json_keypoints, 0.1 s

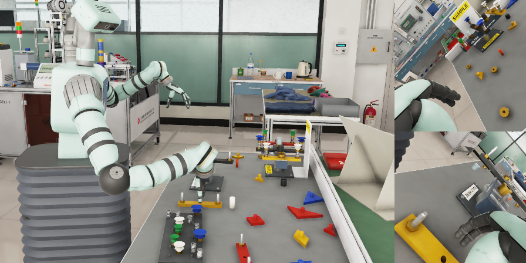R 424 -234 834, 0 0 -100, 20 98 0, 47, tips 13 10 105, 20 70 106, 6 68 105. L 400 411 1038, 0 0 -100, -98 17 0, 81, tips 13 10 103, 18 -89 104, 3 -90 105. Base. Camera 231 -1566 1382, 13 96 -23, 99 -13 1
{"right": {"points": [424.2, -233.6, 953.5, 417.2, -266.4, 833.5, 430.4, -200.7, 833.5], "thumb": [12.8, 9.7, 104.6], "index": [20.3, 70.4, 105.7], "middle": [5.7, 68.2, 105.3]}, "left": {"points": [400.2, 411.5, 1158.5, 350.8, 420.2, 1038.4, 449.8, 402.8, 1038.5], "thumb": [12.7, 10.3, 103.3], "index": [17.8, -89.0, 104.3], "middle": [3.4, -89.5, 105.3]}, "base": [0.0, 0.0, 0.000]}

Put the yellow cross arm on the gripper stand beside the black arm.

{"right": {"points": [422.7, -234.2, 937.4, 417.3, -263.2, 817.3, 429.4, -204.8, 817.5], "thumb": [12.8, 12.8, 104.6], "index": [20.4, 67.4, 105.7], "middle": [5.7, 63.1, 105.3]}, "left": {"points": [400.1, 411.5, 1158.6, 350.6, 420.1, 1038.6, 449.7, 402.6, 1038.7]}}
